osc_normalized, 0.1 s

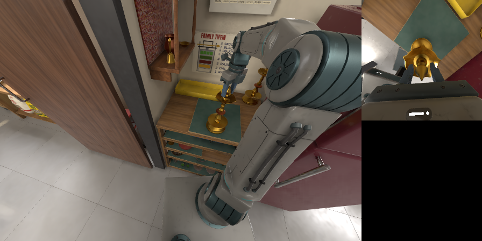R 497 -110 295, 0 0 -100, 47 -88 0, 44. Base. Camera 1 147 672, 65 -2 -76, -4 -100 0

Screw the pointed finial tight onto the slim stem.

[0.000, 0.000, 0.025, 0.000, 0.000, 0.000, 0.21, 0.000, 0.000, 0.000]
